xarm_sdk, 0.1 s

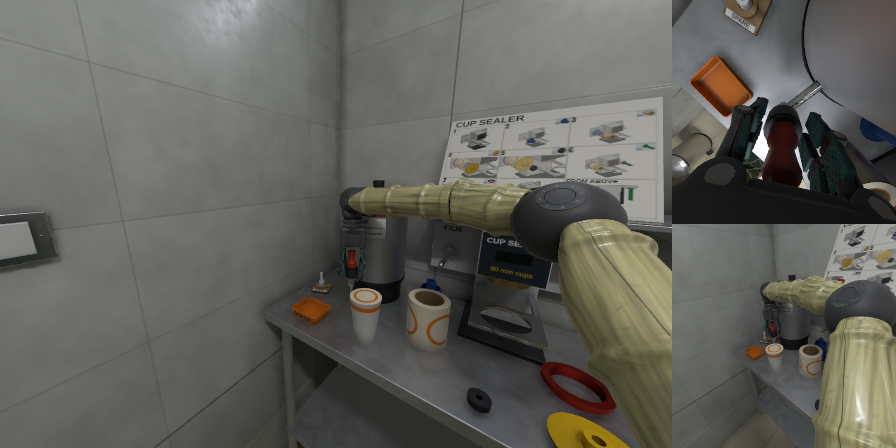R 853 74 164, 0 0 -100, 14 -99 0, 52. Base. Camera 142 14 479, 96 16 -22, 16 -99 0
arm.set_servo_cartesian([853.4, 74.2, 164.4, 179.8, 0.2, 8.0])
arm.set_gripper_position(392)
base.move(0.0, 0.0, 0.0)

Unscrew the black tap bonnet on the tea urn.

arm.set_servo_cartesian([853.7, 74.4, 165.3, 179.9, 0.2, 7.7])
base.move(0.3, 0.0, 0.0)
